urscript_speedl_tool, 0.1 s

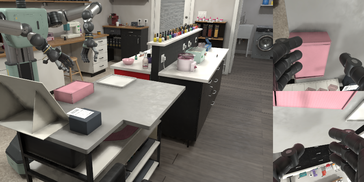R -417 372 1356, 65 73 19, 1 -25 97, 38, tips 0 -31 145, 23 24 147, 0 24 146, -23 25 147. L -327 378 1591, 5 95 -30, 89 -18 -42, 58, tips 0 43 145, 23 -33 147, 0 -33 147, -23 -33 147. Base. Camera 588, 0 36 93, 100 -1 0

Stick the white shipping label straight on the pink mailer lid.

speedl(in_tool([-0.100, -0.048, 0.039, 0.02, -0.39, 0.55]), a=5) # right
rq_move(187) # right
set_thumb([0.000, 0.029, -0.002]) # right
set_index([0.000, 0.000, 0.000]) # right
set_middle([0.000, 0.000, 0.000]) # right
set_ring([0.000, 0.000, 0.000]) # right
speedl(in_tool([-0.004, 0.000, 0.001, 0.00, 0.00, 0.00]), a=5) # left
rq_move(160) # left
set_thumb([0.000, -0.029, 0.000]) # left
set_index([0.000, 0.000, 0.000]) # left
set_middle([0.000, 0.000, 0.000]) # left
set_ring([0.000, 0.000, 0.000]) # left
set_base([0.000, 0.000, 0.00])
